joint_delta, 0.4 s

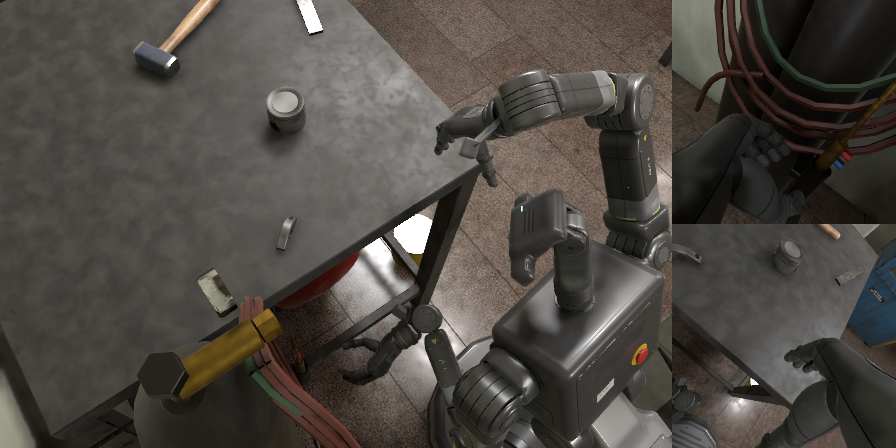R joints 169 7 -77 67 114 -115 69, 427 20 1102, -24 0 -97, 97 0 -24, 96, tips 15 -12 123, 21 106 124, 4 106 125, -13 107 122, -28 104 102. L joints 11 1 -23 115 -75 -105 155, 417 305 521, 68 57 -47, 63 -77 -2, 44, tips 15 -17 124, 21 -76 125, 4 -76 125, -12 -77 122, -28 -79 109. Torso joints 44. Camera 150 552 2019, 33 -28 -90, -66 -75 -1

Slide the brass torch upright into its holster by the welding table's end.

L495501494502494501503501t500500500i501500501m500500500r500500500l501500500
